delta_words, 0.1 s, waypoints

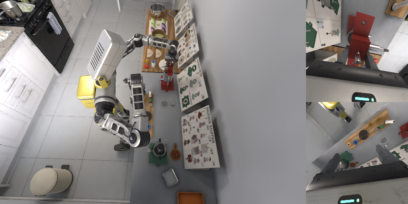R -67 781 442, 0 100 1, 40 0 92, 110. L 180 907 865, 0 100 0, -100 0 3, 44. Base. Camera 1161, 3 88 48, 100 -3 0

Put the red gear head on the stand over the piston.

R right 0 tipaway 0 L left 1 down 1 near 1 cw 1 close 10 B499500500
